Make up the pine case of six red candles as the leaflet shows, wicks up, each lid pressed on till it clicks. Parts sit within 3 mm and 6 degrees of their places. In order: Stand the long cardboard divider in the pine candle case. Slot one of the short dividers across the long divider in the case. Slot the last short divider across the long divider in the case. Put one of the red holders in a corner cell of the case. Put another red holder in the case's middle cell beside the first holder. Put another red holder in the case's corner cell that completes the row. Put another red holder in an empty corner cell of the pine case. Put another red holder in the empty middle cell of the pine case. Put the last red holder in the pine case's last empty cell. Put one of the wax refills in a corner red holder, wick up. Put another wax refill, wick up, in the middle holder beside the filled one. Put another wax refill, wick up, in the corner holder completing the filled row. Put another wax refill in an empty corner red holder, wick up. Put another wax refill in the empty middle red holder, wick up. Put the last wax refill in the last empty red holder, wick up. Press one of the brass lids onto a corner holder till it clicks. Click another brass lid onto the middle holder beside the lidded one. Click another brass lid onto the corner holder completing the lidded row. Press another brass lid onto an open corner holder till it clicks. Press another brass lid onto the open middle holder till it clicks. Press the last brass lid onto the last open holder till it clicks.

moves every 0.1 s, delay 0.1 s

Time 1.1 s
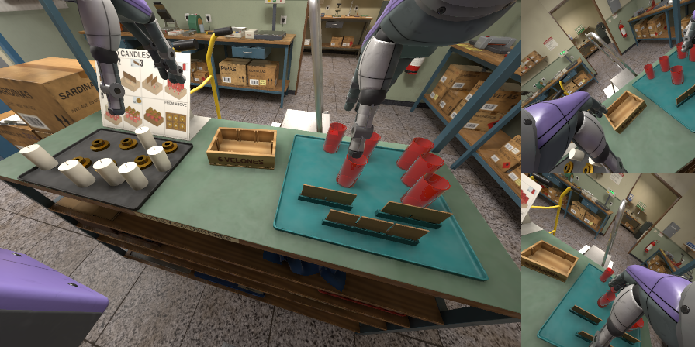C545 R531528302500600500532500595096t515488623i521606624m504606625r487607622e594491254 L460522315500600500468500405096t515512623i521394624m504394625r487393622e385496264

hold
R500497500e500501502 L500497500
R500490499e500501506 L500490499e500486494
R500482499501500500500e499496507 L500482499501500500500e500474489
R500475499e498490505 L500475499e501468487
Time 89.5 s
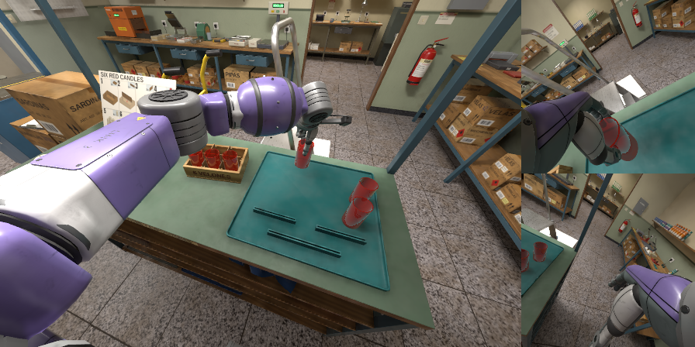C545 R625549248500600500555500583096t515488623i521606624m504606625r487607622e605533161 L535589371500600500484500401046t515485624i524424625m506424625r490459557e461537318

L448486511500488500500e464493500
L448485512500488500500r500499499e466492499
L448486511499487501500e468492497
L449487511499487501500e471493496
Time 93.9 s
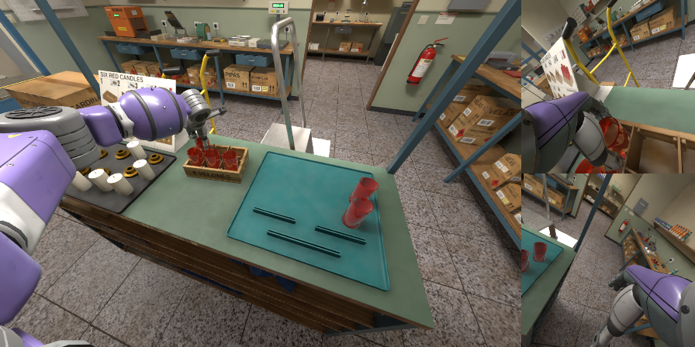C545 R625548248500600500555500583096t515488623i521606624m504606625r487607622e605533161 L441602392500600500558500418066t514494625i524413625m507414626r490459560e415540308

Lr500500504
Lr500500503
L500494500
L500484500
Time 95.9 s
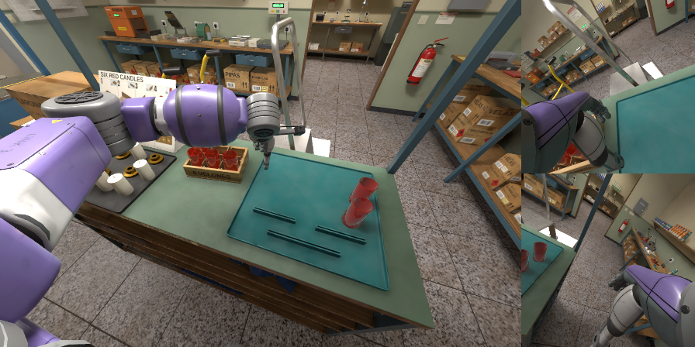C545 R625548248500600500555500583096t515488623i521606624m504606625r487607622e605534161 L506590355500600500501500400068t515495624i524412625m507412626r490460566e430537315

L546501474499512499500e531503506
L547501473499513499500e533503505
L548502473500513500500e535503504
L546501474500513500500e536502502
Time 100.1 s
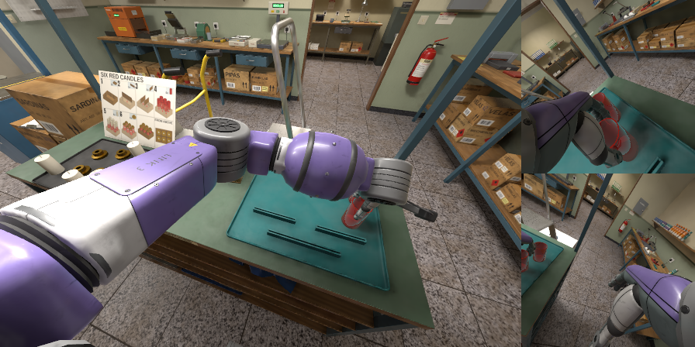C545 R625549248500600500555500583096t515488623i521606624m504606625r487607622e605533161 L571603318500600500444500417050t515488625i524424625m507423625r490460566e482546311

Lt501477496i499510498m499511497
Lt502478496i499512498m500513497r500500497
L499495500r500500497
L499486501
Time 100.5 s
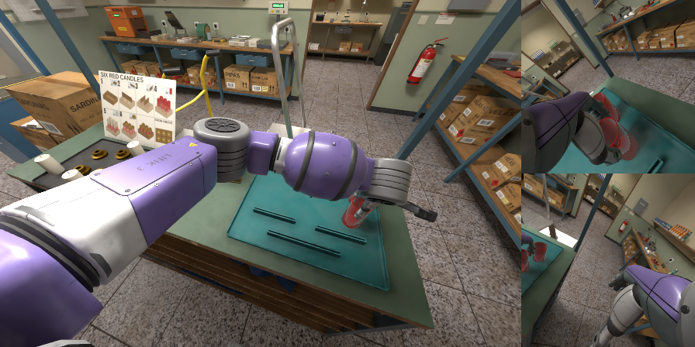C545 R625549248500600500555500583096t515488623i521606624m504606625r487607622e605533161 L571603318500600500444500417047t515485624i524424625m506423625r490460562e482546311

L492478505500501500500r500500497
L481475512500502500500e478483512
L469477520500503500500t501477496r500499497e465483514
L461484524500504500500e457489513
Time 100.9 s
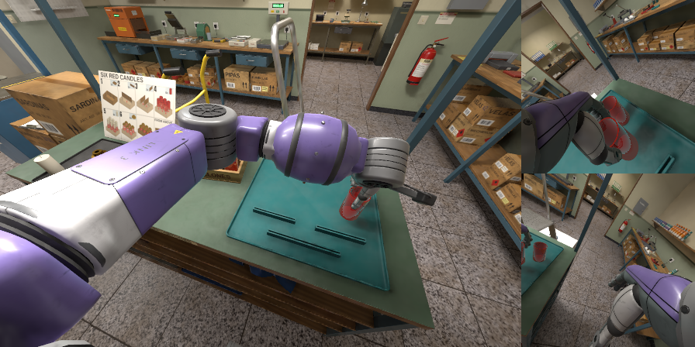C545 R625548248500600500555500583096t515488623i521606624m504606625r487607622e605533161 L563593323500600500442500419047t516485624i524424625m506424625r490460559e473540315

L458488527500504500500e453491510
L456490528499504500500r500499499e452492507
L458489527500504500500e453492503
L456490527500504500500e453493500
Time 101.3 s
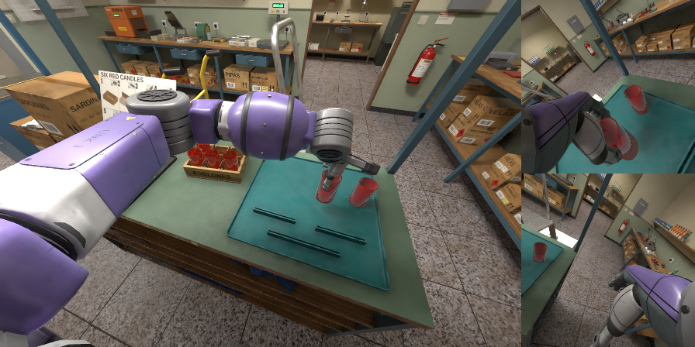C545 R625549248500600500555500583096t515488623i521606624m504606625r487607622e605533161 L547589334500600500437500422047t516486624i524424625m506424625r490459557e458537318

L457489526500504500500r500499499e457492498
L457489528499504500500e458492495
L458490527499504500500e461493493
L457488528500504500500
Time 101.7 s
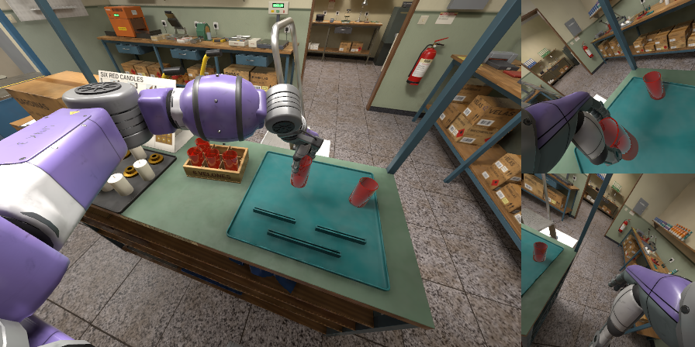C545 R625548248500600500555500583096t515488623i521606624m504606625r487607622e605533161 L526583347501600500432501427047t516486624i524424625m506424625r490457556e434533316

L456490527500503501500
L457489527500503500500
L457490527500504500500
L457490527500504500500
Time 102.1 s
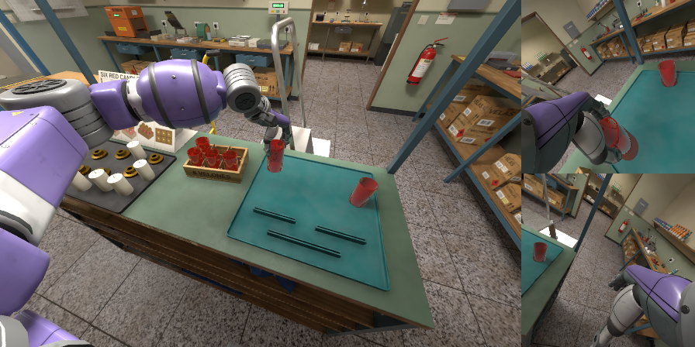C545 R625548248500600500555500583096t515488623i521606624m504606625r487607622e605533161 L509579357500600500429501430047t516486624i524424625m506424625r490457556e423532313

L457490527500504500500e480494490
L457492527500504501500e482494490
L456493528500504501500
L456495528500504500500
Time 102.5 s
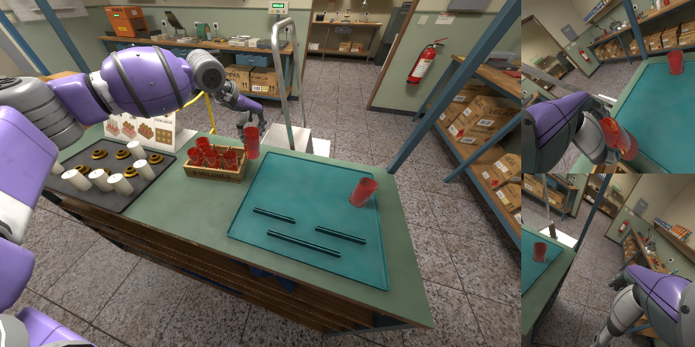C545 R625548248500600500555500583096t515488623i521606624m504606625r487607622e605533161 L488575371500600500424500435047t516486624i524424625m506424625r490457556e412530308

L455497529500504500500
L455499529500504500500
L459500526500504500500
L461501525501504501500
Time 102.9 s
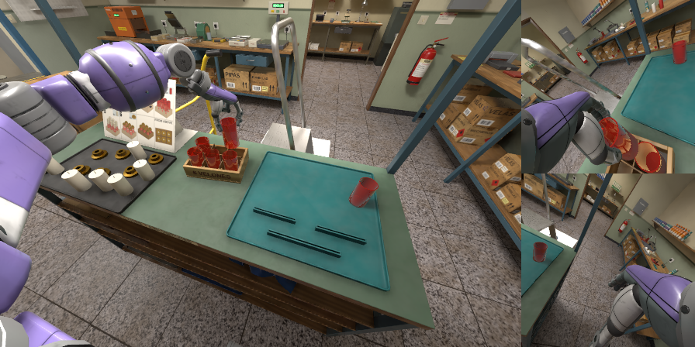C545 R625548248500600500555500583096t515488623i521606624m504606625r487607622e605533161 L471574381501600500421500439047t516486624i524424625m506424625r490457556e410531306

L468503520501503501500
L479507513e505500503
L490507507e504500503
L495504503e501500501
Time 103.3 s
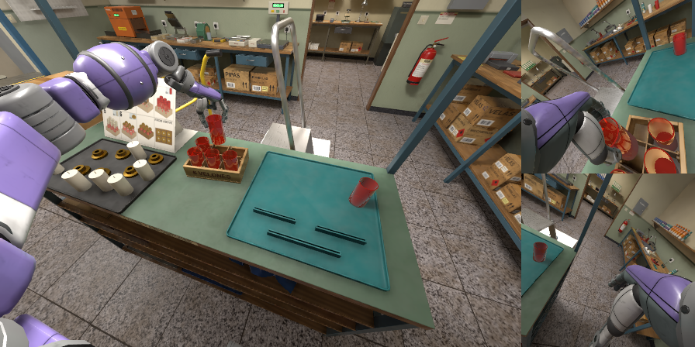C545 R625548248500600500555500583096t515488623i521606624m504606625r487607622e605533161 L459577389500600500419500442047t516486624i524424625m506424625r490457556e413532308

L498502501
L500500501500501500500
hold
L500500500500500500500
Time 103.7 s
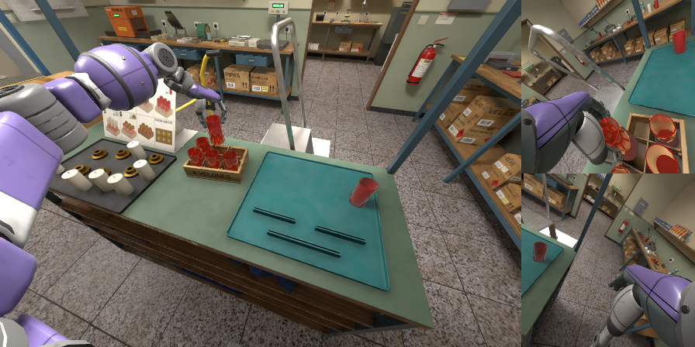C545 R625549248500600500555500583096t515488623i521606624m504606625r487607622e605533161 L458577389500600500418500443047t516486624i524424625m506424625r490457556e413532308

hold
hold
L501510499501500501500
L501521499
L500532499
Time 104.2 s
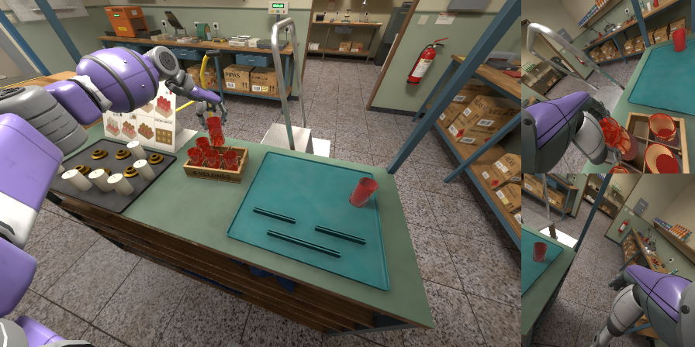C545 R625549248500600500555500583096t515488623i521606624m504606625r487607622e605533161 L458580389499600501418500442047t516486624i524424625m506424625r490457556e413533308

L500538500t500477496i498511499m500512497
L500539500
L500534500
L500526500
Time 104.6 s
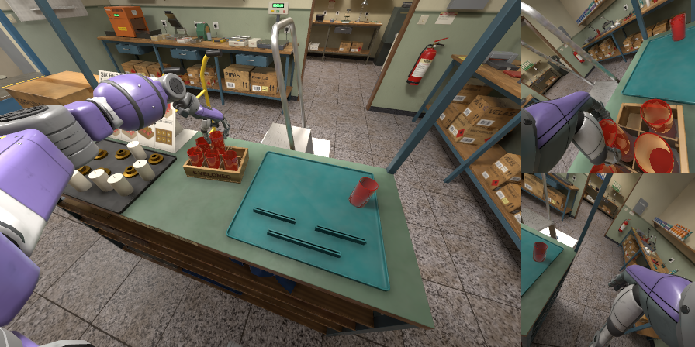C545 R625548248500600500555500583096t515488623i521606624m504606625r487607622e605533161 L458596389499600501418500443046t515485624i523425625m506423625r490457556e414540308

L500517500
L500508500
hold
L500501500
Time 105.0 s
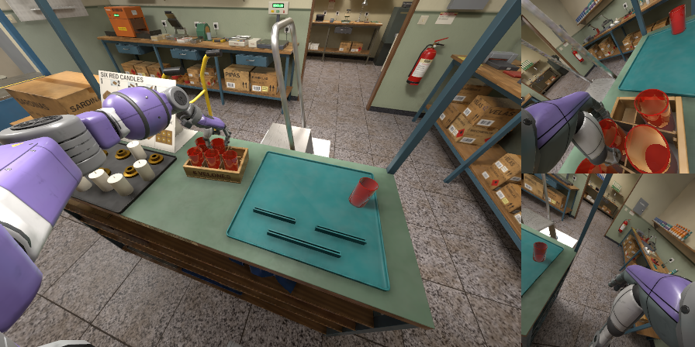C545 R625549248500600500555500583096t515488623i521606624m504606625r487607622e605533161 L458602389499600501418500442046t515485624i523425626m506423625r490457556e415543308

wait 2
Lt501488498i499505499m500506498
L500501500t500499500i500500501m500501500
Lt500501500i500499500m500499500
Lt500501500i500498500m500498500
Lt500501500i500498499m500498500
Lt500502500i500497500m500497500
Lt500508500i500490500m500492500r500501504
Lt500508500i500489500m500491500r500501505
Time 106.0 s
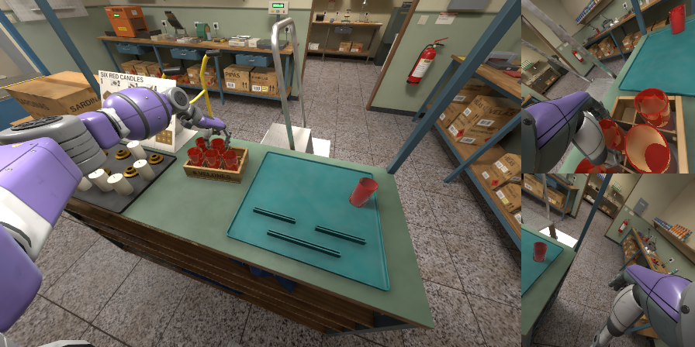C545 R625549248500600500555500583096t515488623i521606624m504606625r487607622e605533161 L458602389499600501418500442053t515489624i523422626m506420625r490457556e415544308

Lt500505500r500501506
Lr500501505
L500494500r500501505e498493500
L500484500
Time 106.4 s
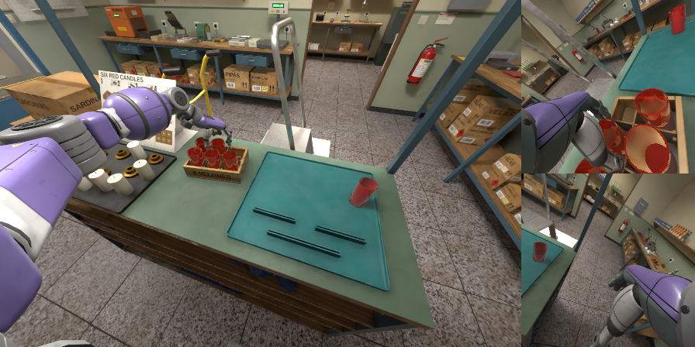C545 R625549248500600500555500583096t515488623i521606624m504606625r487607622e605533161 L458602389499600501418500443068t515495624i523412625m506412625r490459563e415544308

L505474498
L514467494
L526472489500499501500
L539486484
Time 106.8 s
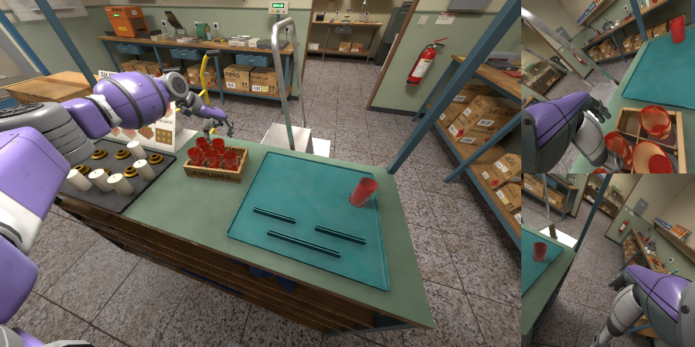C545 R625548248500600500555500583096t515488623i521606624m504606625r487607622e605533161 L463590387499600502418500442069t515495624i523412625m506412625r490459566e413538307

L547497481500499500500
L549501480e508496505
L550501479499499499500
L550501479
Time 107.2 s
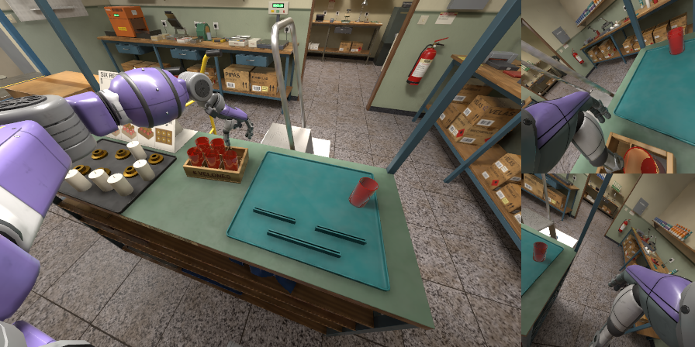C545 R625548248500600500555500583096t515488623i521606624m504606625r487607622e605533161 L482589379498600502419500441069t515495624i523412625m506412625r490459566e415536309

L551501479500499500500
L550501480500498500500
L549501480e524497510
L549501479e527497510
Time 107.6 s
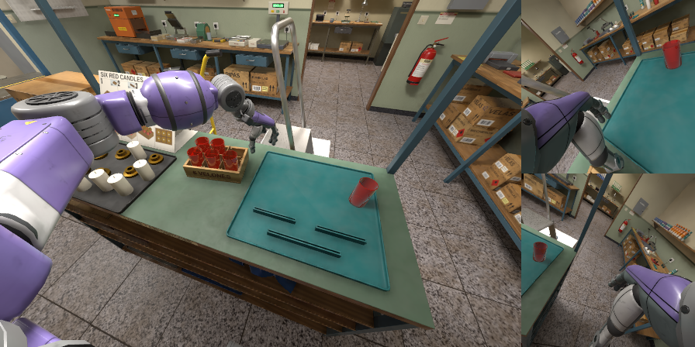C545 R625548248500600500555500583096t515488623i521606624m504606625r487607622e605533161 L504589370499600501421499439069t515495624i523412625m506412625r490459566e423536313

L549501479500499499500e530499509
L549501480
L549502480500499500500
L549502479
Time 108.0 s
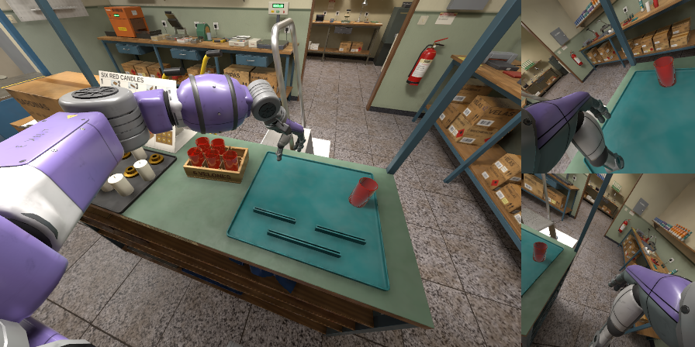C545 R625549248500600500555500583096t515488623i521606624m504606625r487607622e605533161 L526590361499600501421500438069t515495624i523412625m506412625r490459566e436536317

L549501480500499500500
L550501480500498500500e542499502
L550501479e543498500
L548500480500499500500e543500497
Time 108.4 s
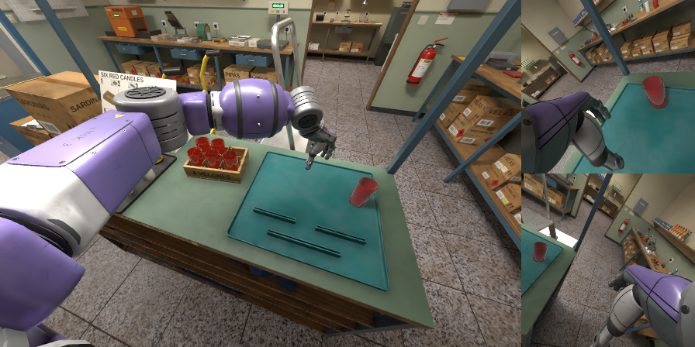C545 R625549248500600500555500583096t515488623i521606624m504606625r487607622e605533161 L548590352499600500423499436069t515495624i523412625m506412625r490459566e454536319

L548501480500499499500e544501493
L549501480500499499500
L548502480
L544502481501499500500
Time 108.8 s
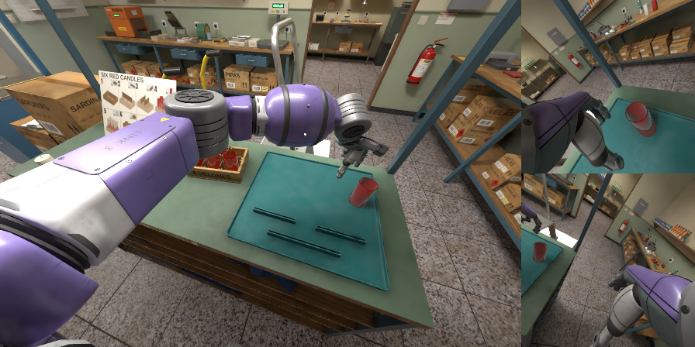C545 R625549248500600500555500583096t515488623i521606624m504606625r487607622e605533161 L569591344499600499424499435069t515495624i523412625m506412625r490459566e474537316

L536503485
L524506490500499499500
L513507495
L506504498
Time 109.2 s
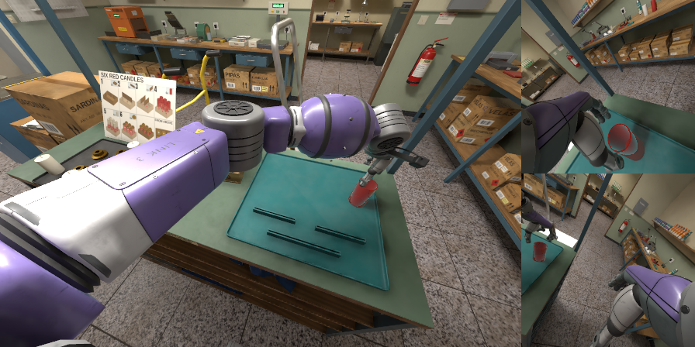C545 R625549248500600500555500583096t515488623i521606624m504606625r487607622e605533161 L583593338499600499425499434069t515495624i523412625m506412625r490459566e490539309

L502502500
hold
hold
hold
L499506500
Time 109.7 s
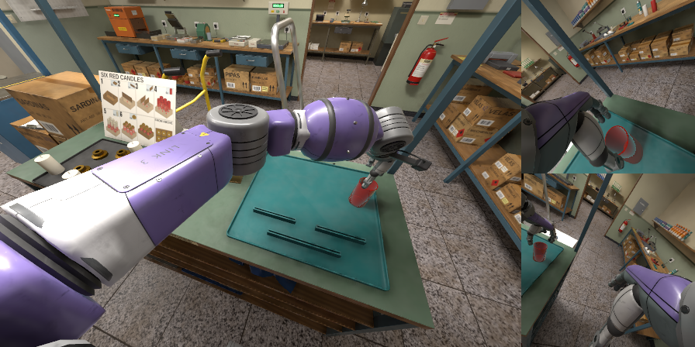C545 R625549248500600500555500583096t515488623i521606624m504606625r487607622e605533161 L583594338500600500425500434069t515495624i523412625m506412625r490459566e491539308

L499513500501500500500
L500519500e501506499
L501519499
L500515500
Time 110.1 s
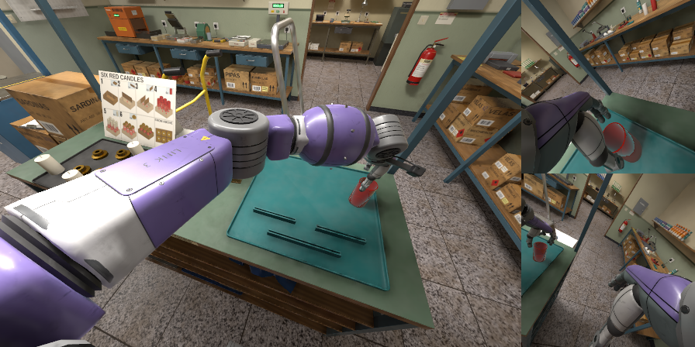C545 R625548248500600500555500583096t515488623i521606624m504606625r487607622e605533161 L583599337500600501425500434069t515495624i523412625m506412625r490459566e491542308

L500510500
hold
L500502500
hold
